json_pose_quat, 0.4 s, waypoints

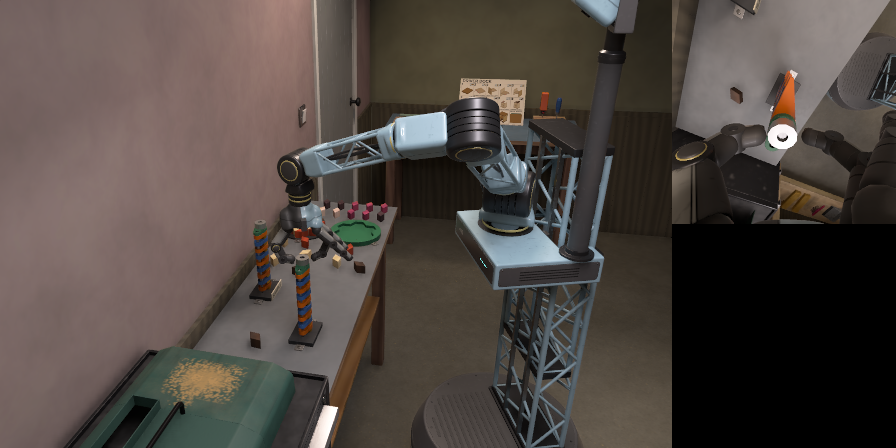R 674 94 248, 0 0 -100, -100 -10 0, 43, tips 0 -34 158, 30 124 157, 0 32 160, -30 124 158. Base. Camera 708 1483 1017, -8 -90 -43, -99 10 -2
{"arm": {"position": [0.674, 0.094, 0.248], "rotation": [0.001, -0.740, 0.672, 0.000], "gripper": 0.043, "thumb": [0.000, -0.034, 0.158], "index": [0.030, 0.124, 0.157], "middle": [0.000, 0.032, 0.160], "ring": [-0.030, 0.124, 0.158]}, "base": [0.000, 0.000, 0.000]}

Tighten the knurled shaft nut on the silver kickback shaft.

{"arm": {"position": [0.674, 0.094, 0.249], "rotation": [0.000, -0.936, 0.351, 0.001], "thumb": [0.000, -0.035, 0.158]}}
